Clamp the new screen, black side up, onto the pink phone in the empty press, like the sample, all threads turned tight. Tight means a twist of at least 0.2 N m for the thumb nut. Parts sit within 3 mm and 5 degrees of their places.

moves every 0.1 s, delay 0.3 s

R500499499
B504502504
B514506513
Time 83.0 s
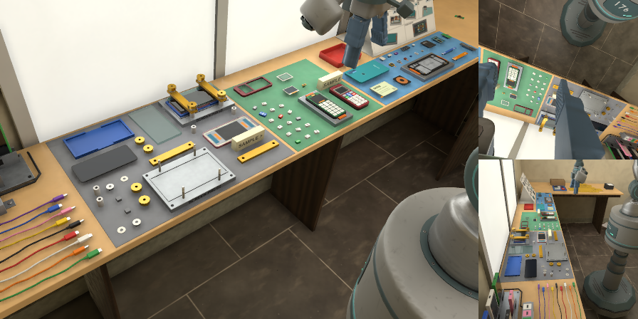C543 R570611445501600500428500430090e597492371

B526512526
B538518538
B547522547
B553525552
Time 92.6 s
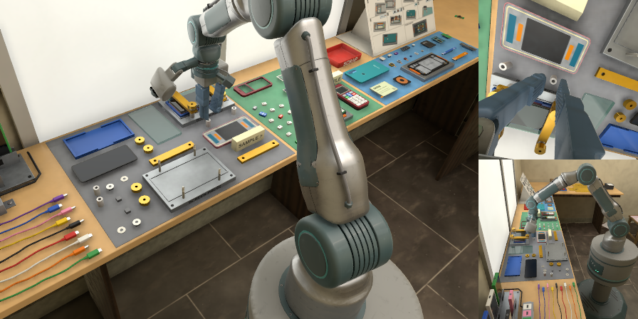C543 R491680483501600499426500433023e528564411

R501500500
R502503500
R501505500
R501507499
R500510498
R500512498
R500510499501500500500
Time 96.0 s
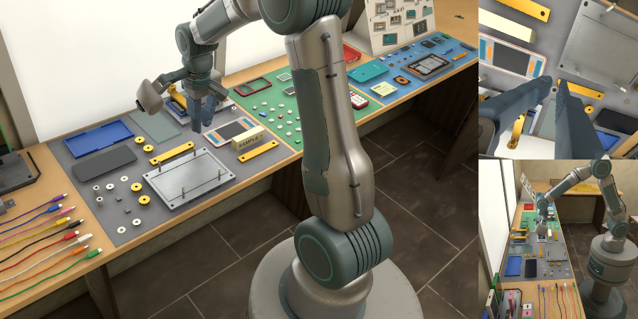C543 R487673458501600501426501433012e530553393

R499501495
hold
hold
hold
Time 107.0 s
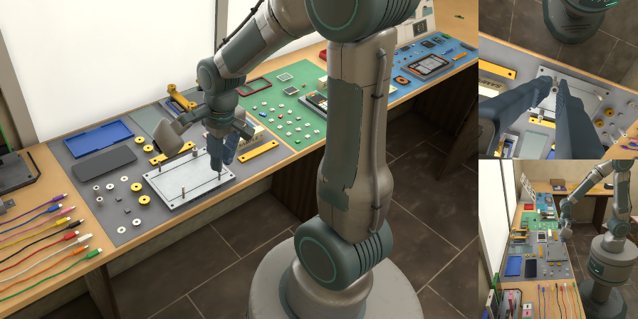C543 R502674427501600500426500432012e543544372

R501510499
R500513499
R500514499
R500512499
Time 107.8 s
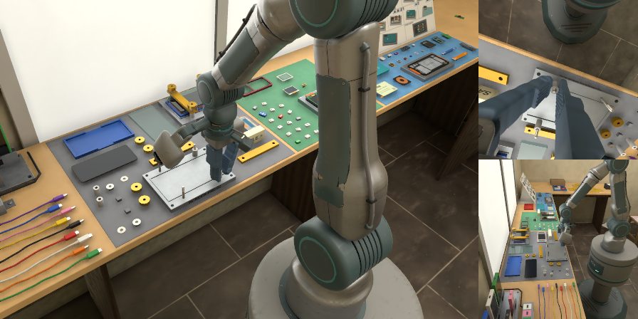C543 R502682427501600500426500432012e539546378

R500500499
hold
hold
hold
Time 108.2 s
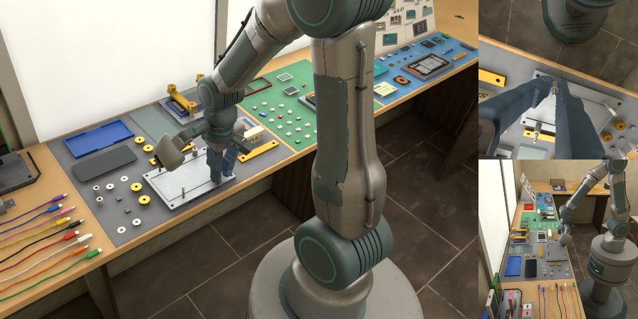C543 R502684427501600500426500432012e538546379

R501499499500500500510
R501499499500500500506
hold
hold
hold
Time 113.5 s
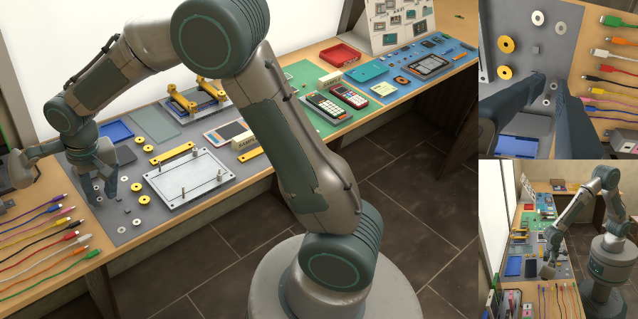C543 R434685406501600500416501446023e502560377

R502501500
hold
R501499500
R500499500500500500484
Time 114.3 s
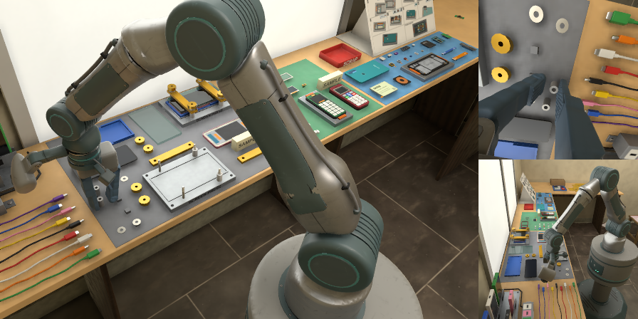C543 R434688406501600500416501446023e501561377

hold
R502490500
R505479503500502500500
R516469511500507500500
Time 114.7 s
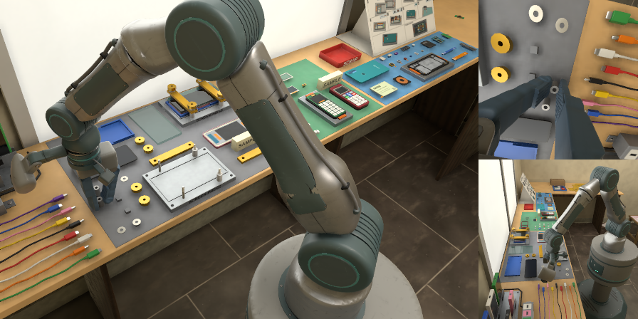C543 R434688406501600500416501446013e501561377

R527465521500512500500
R535473528500516500500
R539484532500518500500
R540494533500519499500
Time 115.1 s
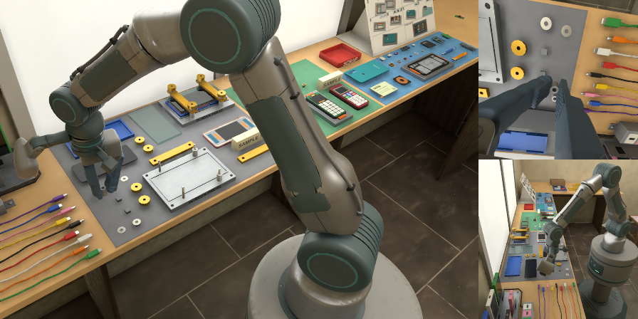C543 R438679409501600500412501453013e506558377

R539497532500518499500
R535499528501516499500
R530499523501514499500
R520501514501509499500
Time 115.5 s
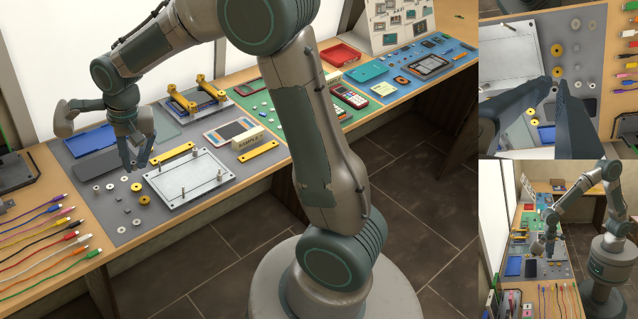C543 R454673424500600499402500478013e517553380

R510502507501504500500
R503501502
hold
hold
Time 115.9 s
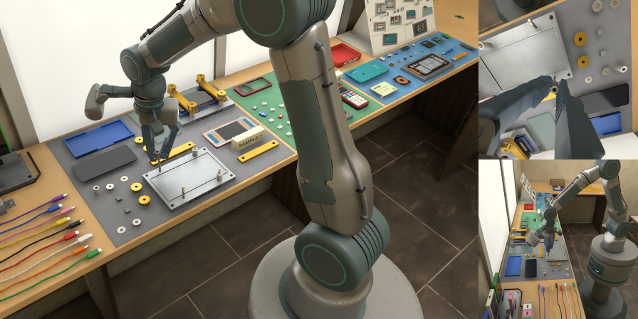C543 R464673433501600500400501495013e522552383

hold
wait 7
R500499499
hold
hold
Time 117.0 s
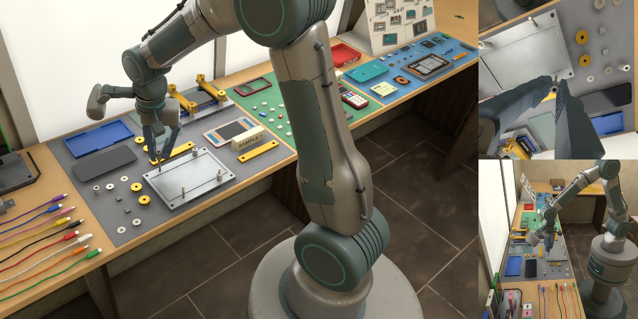C543 R464674433500600500400500495013e522552383

hold
R500500499
R499501499
R500503499
R500504499
R501505499
R501505499
R501507499
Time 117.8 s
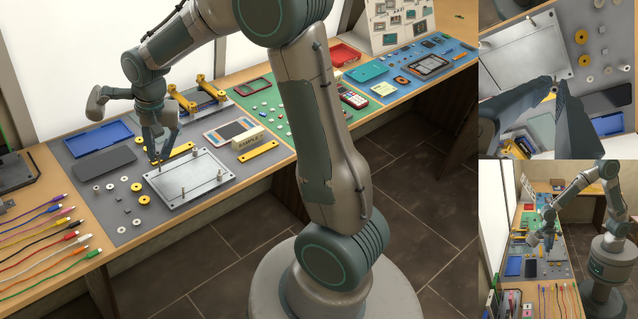C543 R464674433500600500400500495013e522552384

R500509499
R500512499
R500513499
R500510499
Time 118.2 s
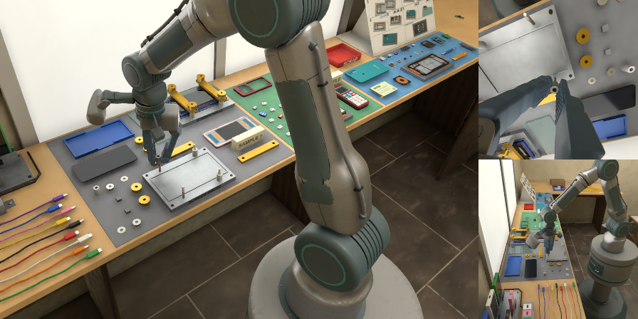C543 R464678433500600500400500495013e521553385

R500506499
R500503499
R500502499
hold
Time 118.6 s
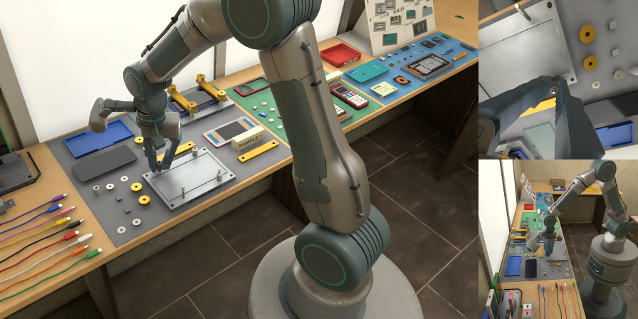C543 R464683433500600500400500495013e518555387

hold
R500499499
hold
R500499499500501500510
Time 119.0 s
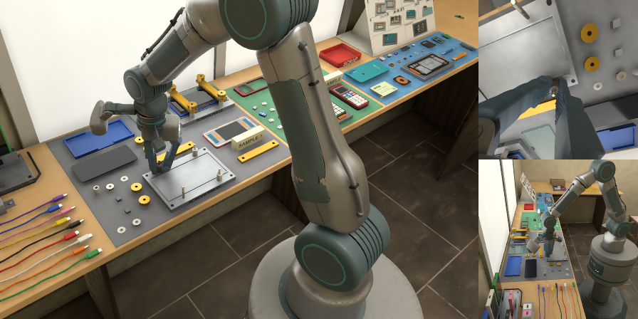C543 R464685433500600500400500495013e517555387

R500499499500501500505
R500499499500500500500
hold
hold
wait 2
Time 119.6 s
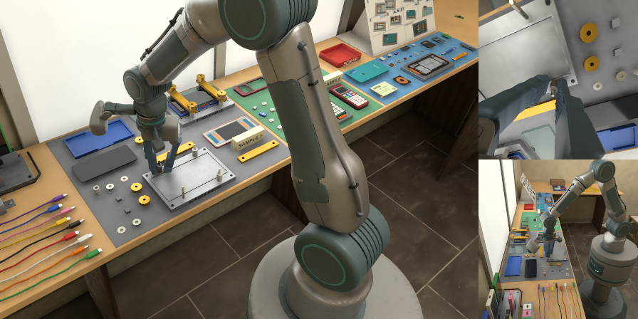C543 R464685433501600500400501496018e517555387

hold
R500498499
R500496499
R500489499
R500482499
R499478499
R496480497500502500505
R484487492500507500500
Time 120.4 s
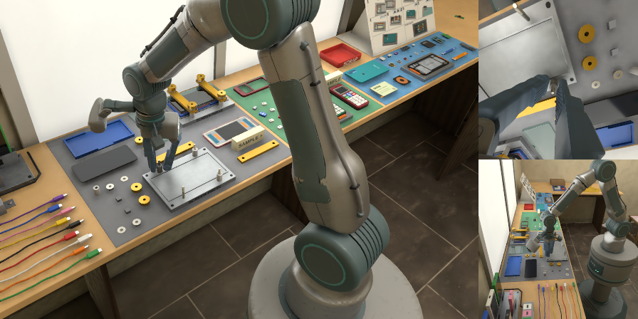C543 R464683433501600500400501496018e518555387

R470495487500513500500
R461499483500516499500
R458500481500518500500
R457500480500518501500
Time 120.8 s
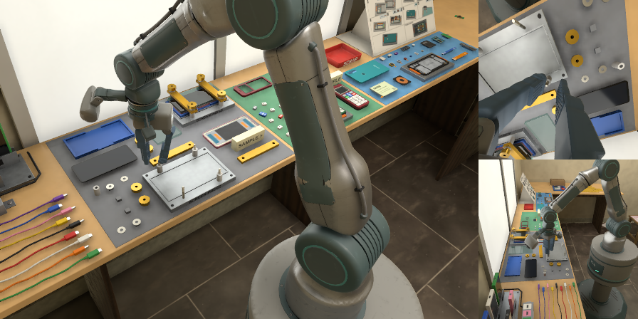C543 R459675431500600500400500503023e520553384

R458502481500518501500
R463510483500516500500
R469516487500513501500
R480512491500509501500
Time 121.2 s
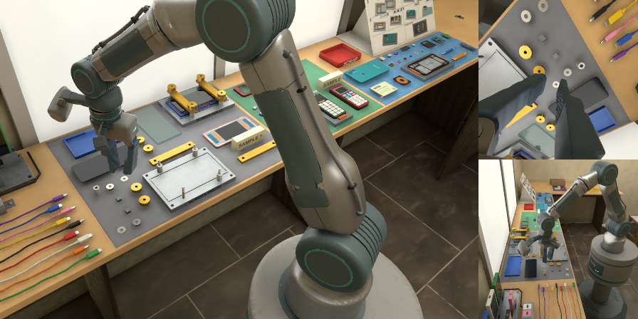C543 R441676422501600500405501530023e510557382

R491505495500505501500
R497500498
hold
hold
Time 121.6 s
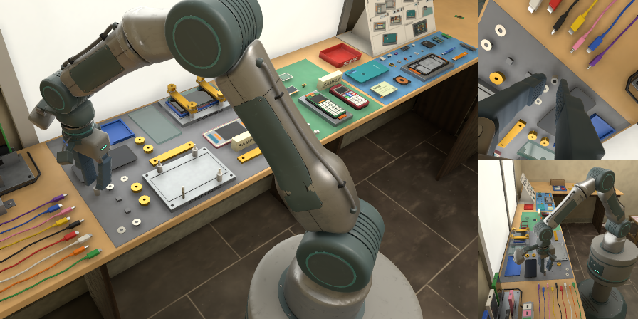C543 R430681417502600500411501545023e500563382

hold
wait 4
R502501500
R503503500
R503505499
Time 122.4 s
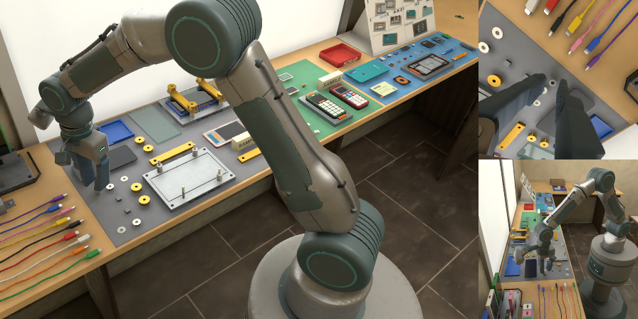C543 R429681417501600500411501547023e500563382

R502507499
R501509500
R501510500
R501507499
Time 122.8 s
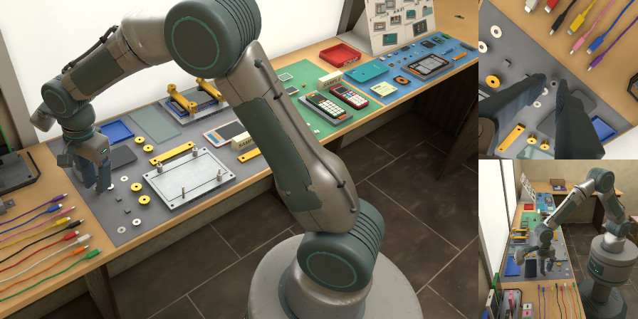C543 R430683417501600500411501546023e500564382

R501504499
R501502499
R501501499
R501500500
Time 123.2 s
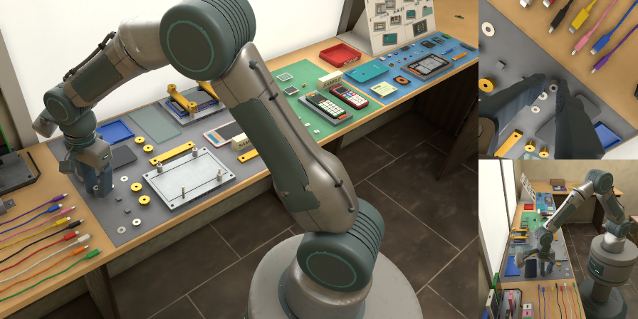C543 R430687416501600500411501546023e498565383

hold
R501499500499500500485
hold
R501499499500500500500
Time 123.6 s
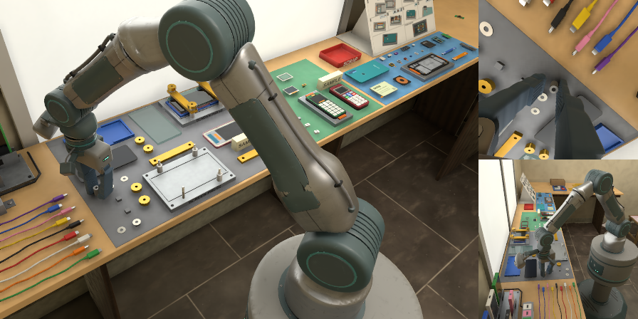C543 R430688416501600500411501546023e498565383

hold
hold
hold
R502490500
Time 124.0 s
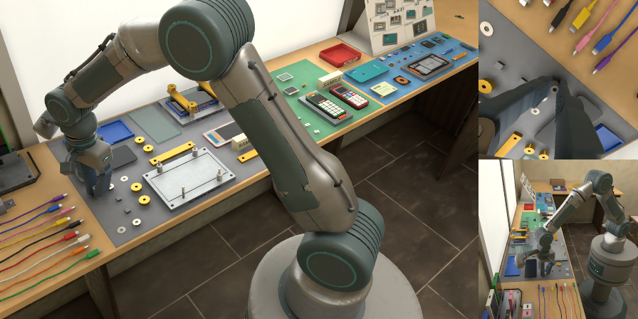C543 R430688416501600500411501546012e498566383

R505480499
R519469498
R534465496
R545472495
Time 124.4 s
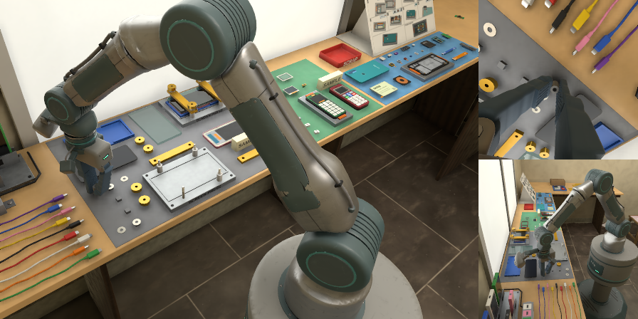C543 R430686416501600500411501546012e498565383

R550484494
R551493494
R551497494
R551499494
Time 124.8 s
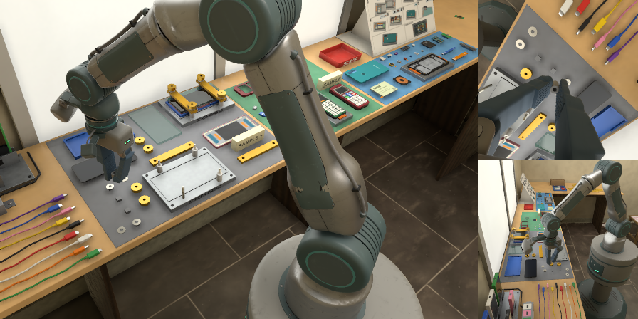C543 R445674415500600500411500546012e512555378

R550500494
R545500495
R537500495
R524500496
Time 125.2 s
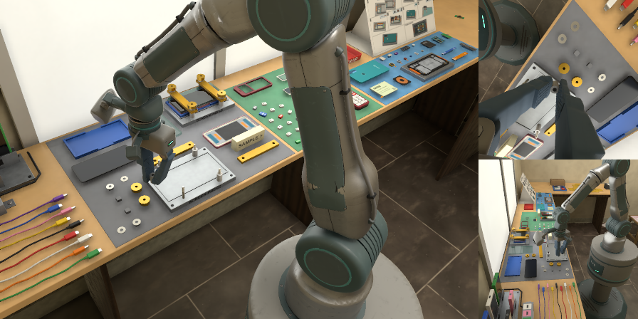C543 R467673414500600500411500546012e526548374

R512501498
R504502499
hold
R501499500
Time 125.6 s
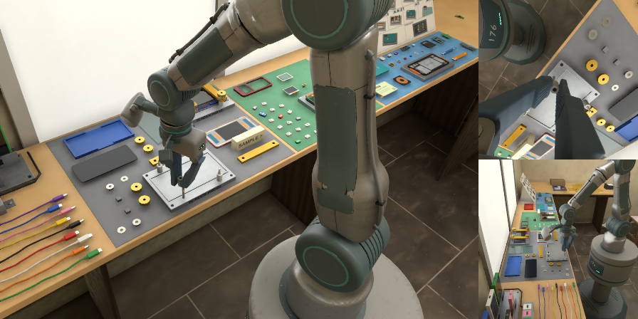C543 R480673413500600499411500546012e536545370

hold
hold
hold
hold
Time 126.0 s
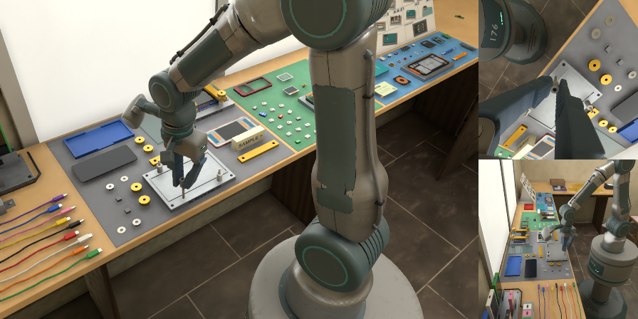C543 R481674413501600499411501546012e536545370

hold
R501500500
R501501500
R501502499
R501503499
R501504499
R500507500
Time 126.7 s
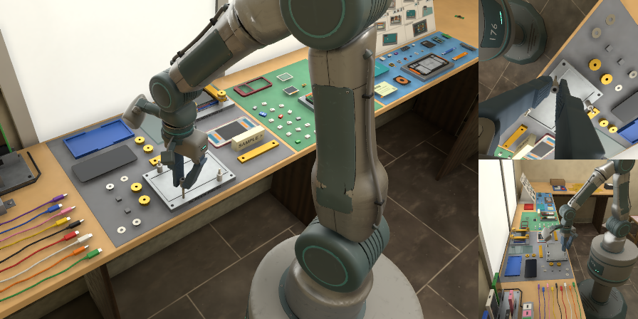C543 R481675413501600499411501546012e536545370

R500509500
R501512499
R501514499
R500512499
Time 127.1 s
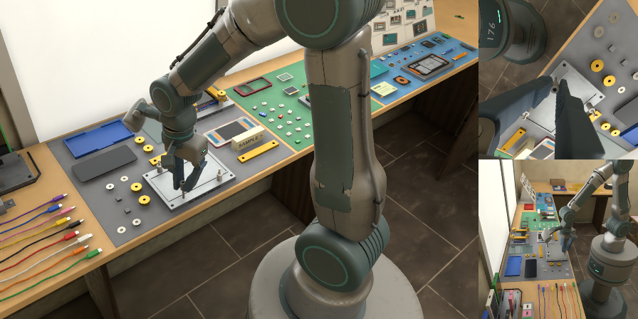C543 R481678413501600499411501546012e534545372

R500508500
R501504500
R501502500
hold
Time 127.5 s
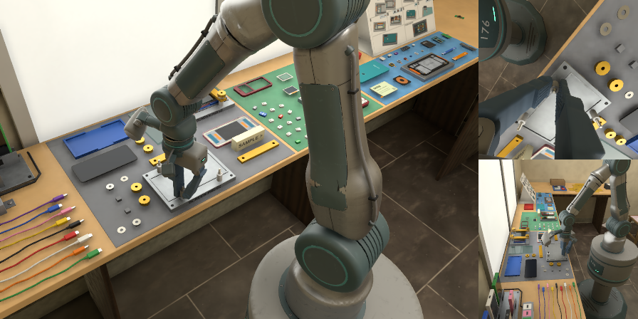C543 R481683413501600499411501546012e531547374

R500500499
hold
hold
R501499500
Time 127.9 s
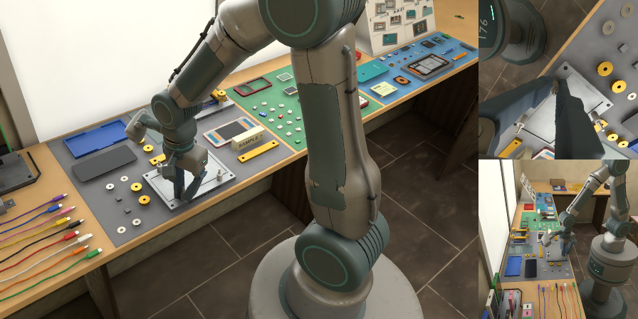C543 R482684413501600499411501546012e530547375

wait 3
R500499499500500500510
R500499499500500500506
hold
hold
R501499500
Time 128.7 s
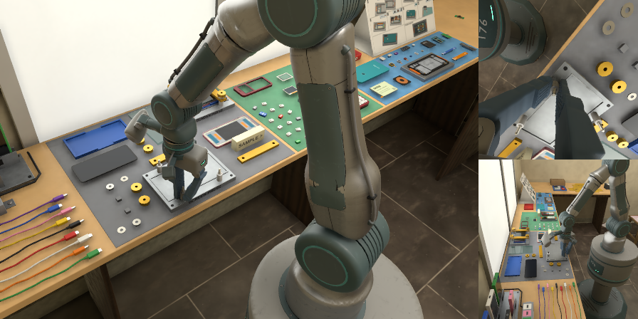C543 R481685413501600499411501546012e529547375

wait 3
R500498499
R500496500
R500487500
R500479500
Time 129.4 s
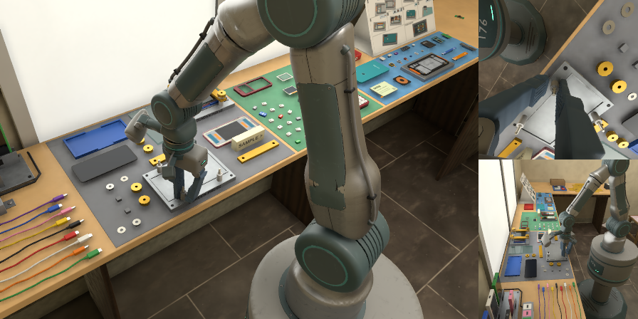C543 R481685413501600499411501546018e529547375

R499478500501497500500
R496482504501492501540
R488489512500480501540
R481495520500469502540
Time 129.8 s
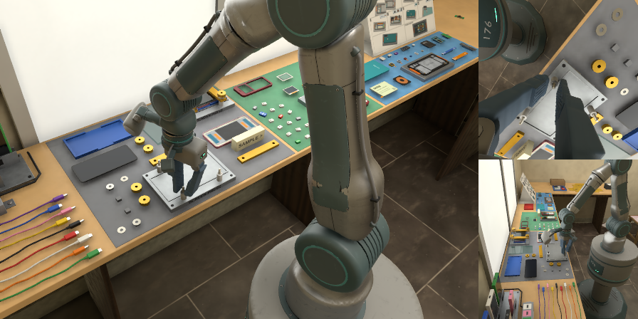C543 R481680413501600499411501546018e532546373

R477499524500462502540
R477499524500460503540
R476499524500460504531
R477499524500461504500
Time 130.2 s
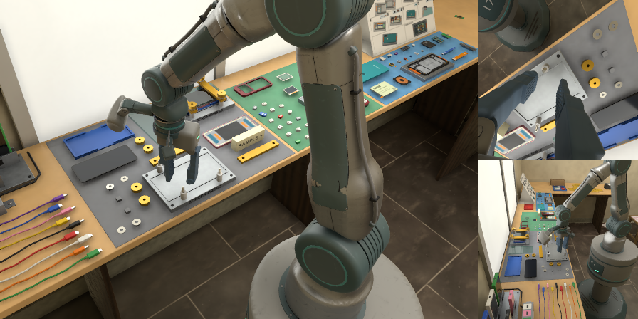C543 R475675419499600500401499513050e532546374

R477499524499461503500
R476499523499460503500
R476498523499460503500
R477498523499461502500
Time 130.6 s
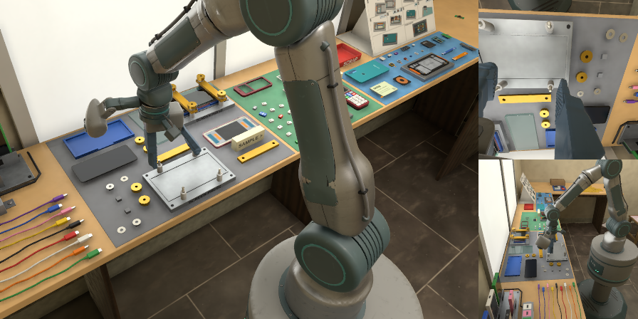C543 R464675430495600497411494454090e524551382

R478499523498461502500
R477499523497460502500
R478499523497460501500
R478500523498461501500
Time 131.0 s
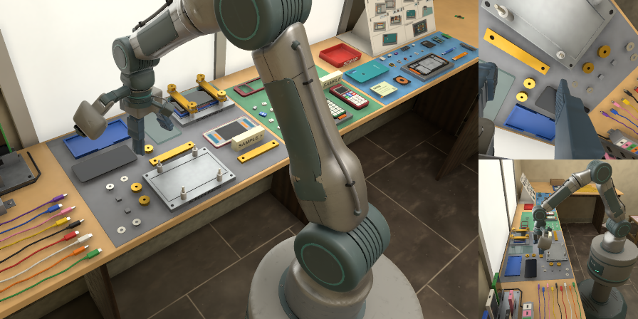C543 R453675440496600491453490413090e516557391

R478503523498461501500
R478508523498461500500
R480517521498464499500
R483523518499469500500
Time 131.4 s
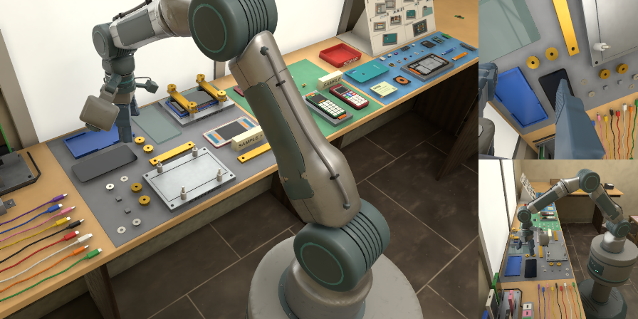C543 R444675449501599486503486401090e506568400

R489517512500479500500
R495507506500490500500
R498500502500496500500
R500499500
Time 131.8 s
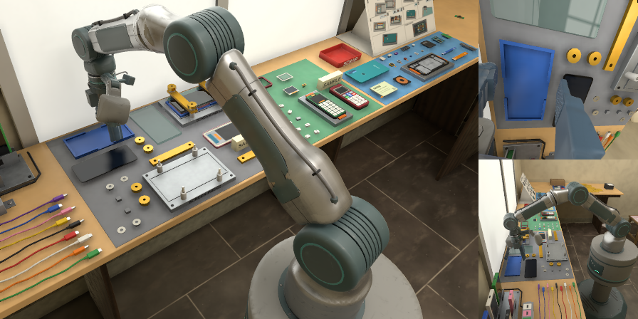C543 R434683459510598485557482420090e495584409

hold
hold
hold
hold
hold
